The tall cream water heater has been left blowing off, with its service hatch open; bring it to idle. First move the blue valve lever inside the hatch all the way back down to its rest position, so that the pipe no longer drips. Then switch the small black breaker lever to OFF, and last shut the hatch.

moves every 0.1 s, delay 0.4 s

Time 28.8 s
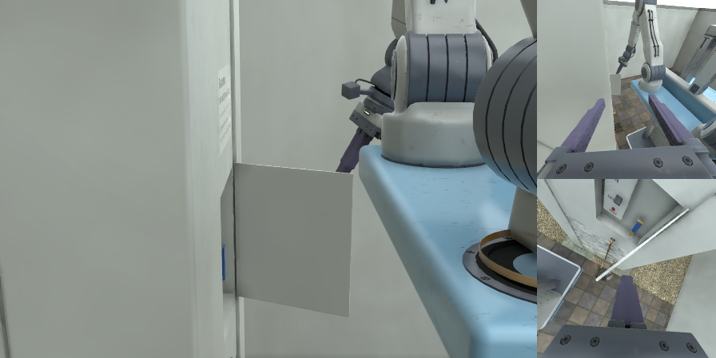C513 R531565526453588506465476591000e558444489 L484477384541543581591486461080e528430344

R461500454480512506500
R455499458480512507500
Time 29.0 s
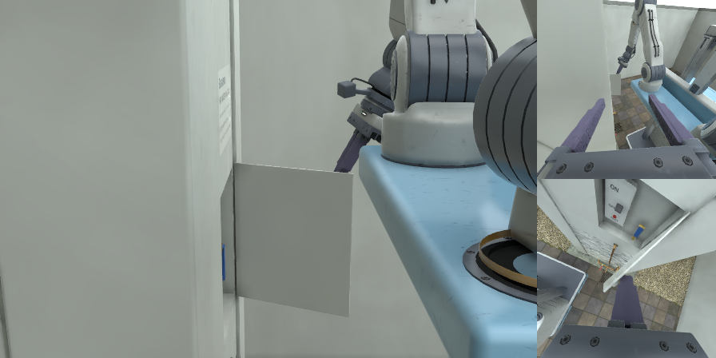C513 R528565521451587502471482594000e557443488 L484477384541543581591486461080e528430344

R448500462480512507500
R442500466481512507500
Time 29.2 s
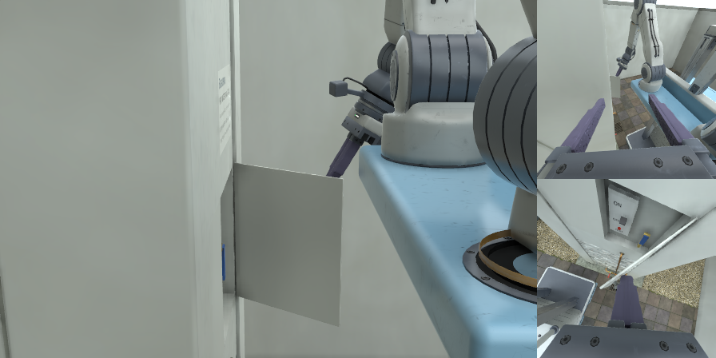C513 R522565510448585495481494598000e554442487 L484477384541543581591486461080e528430344

R440500473485511506500
R443499480489508505500
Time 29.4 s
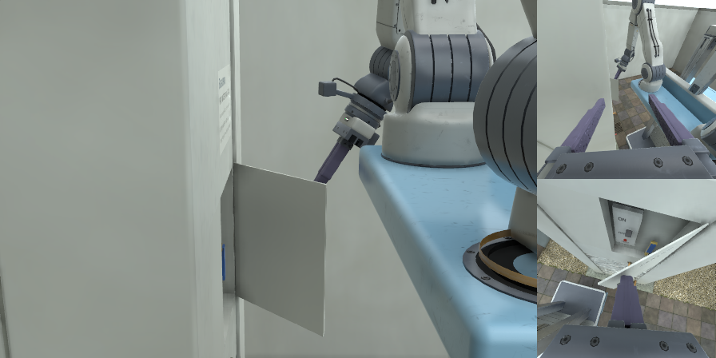C513 R515565503444582489488505599000e551443488 L484477384541543581591486461080e528430344

R451499488493505503500
R460499494496503502500
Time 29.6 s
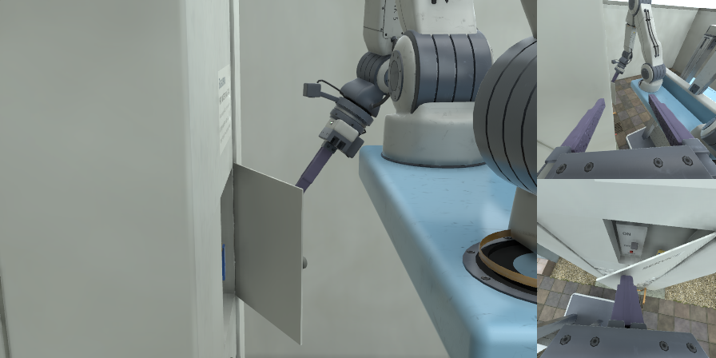C513 R506565497440579484495516599000e546444489 L484477384541543581591486461080e528430344

R469500497
R476500499499501501500
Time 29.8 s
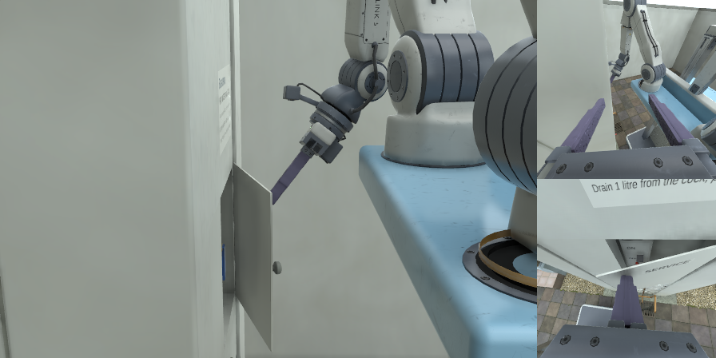C513 R496565493437576482500523597000e540445489 L484477384541543581591486461080e528430344

R483500499
R490500500
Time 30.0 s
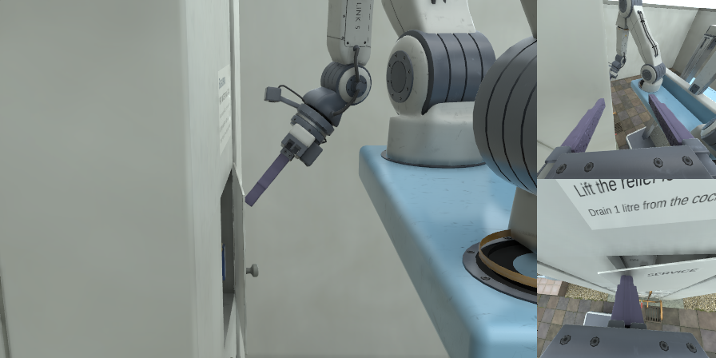C513 R490565492436574481501526597000e537446489 L484477384541543581591486461080e528430344

R495500500
R499500500 L498501500
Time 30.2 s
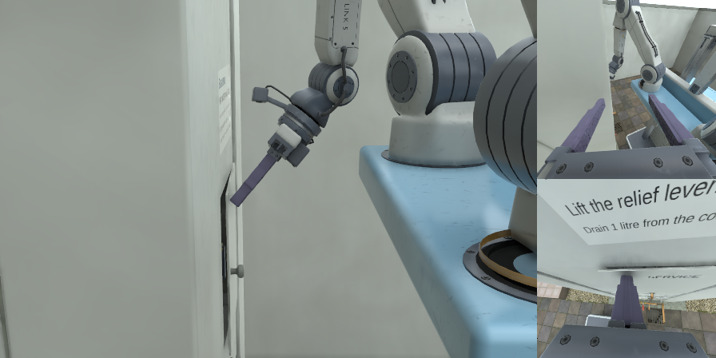C513 R485565492436574481502527596000e533446488 L484477384541543581591486461080e528430344

R499500499
R499500500
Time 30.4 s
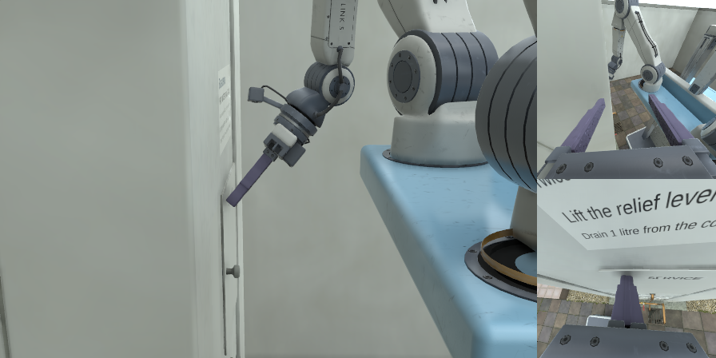C513 R484565492436575480502527596000e532446488 L485477384541543581591486461080e528430344

R499500499 L500500500
hold
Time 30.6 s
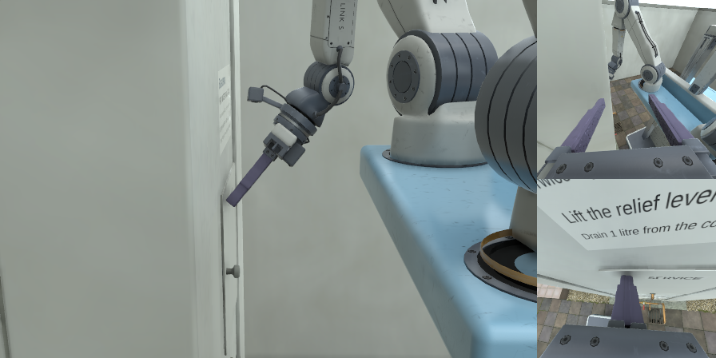C513 R484565492436575480502527596000e532446488 L484477384541543581591486461080e528430344

hold
R515496500498500500540
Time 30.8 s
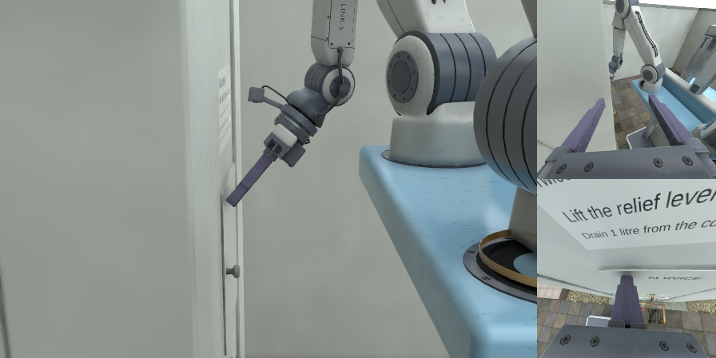C513 R484565492436574481502527596000e532446488 L484477384541543581591486461080e528430343

R533492501497500499540
R550487503496501497540
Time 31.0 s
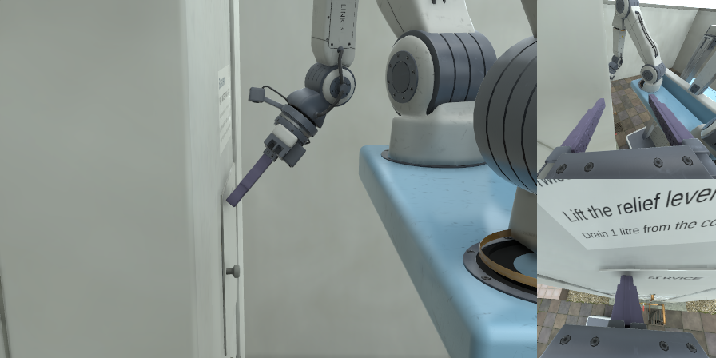C513 R484565492436574481502527596000e532446488 L484477384541543581591486461080e528430343

R557483503495501496540
R557480503495502496500
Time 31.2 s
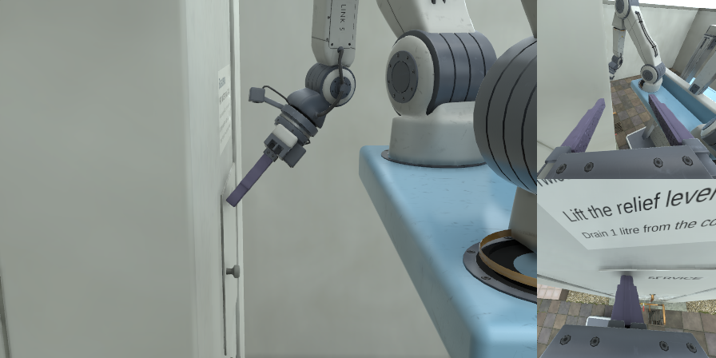C513 R484565491435574481502527596000e532446488 L484477384541543581591486461080e528430343

R555479503496503496500
R547481503497503497500
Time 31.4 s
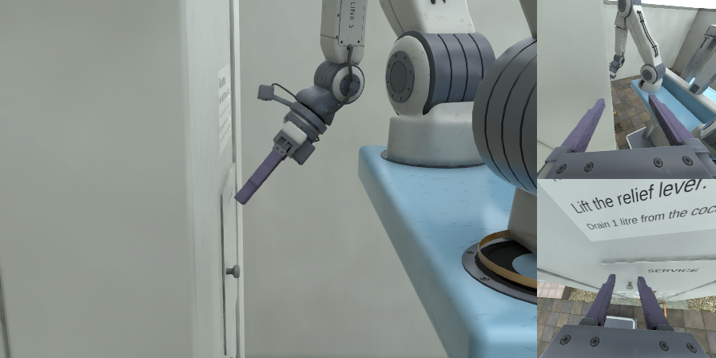C513 R493563492436574479503530595053e538444488 L484477384541543581591486461080e528430343

R536485502498502497500
R522491501
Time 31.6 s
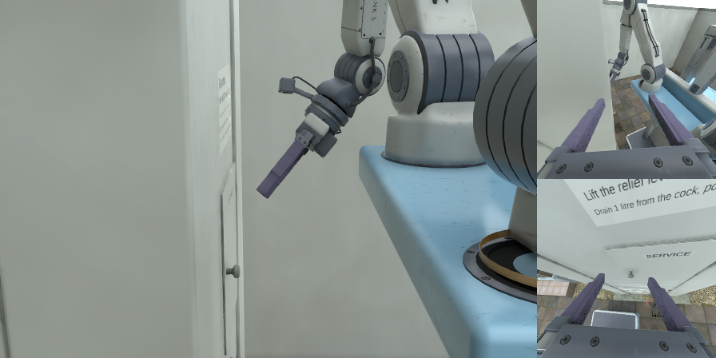C513 R502560492437575477505532595080e545442486 L484477384541543581591486461080e528430343

R511496501
hold
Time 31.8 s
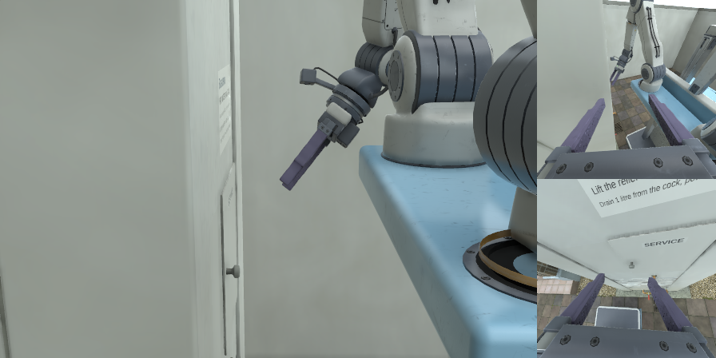C513 R509557493438575477507534594080e548440484 L484477384541543581591486461080e528430343

hold
hold
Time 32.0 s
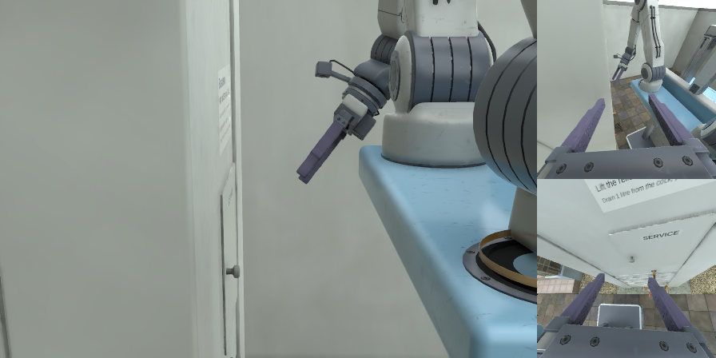C513 R515554493439576477508535593080e553438481 L484477384541543581591486461080e528430344

hold
hold
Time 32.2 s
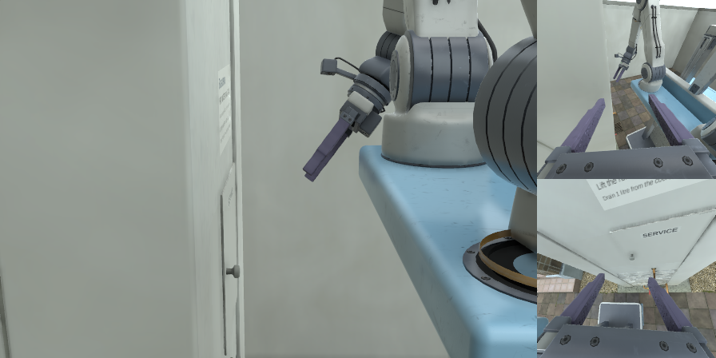C513 R516554493439576477509535593080e554438480 L484477384541543581591486461080e528430344

hold
hold
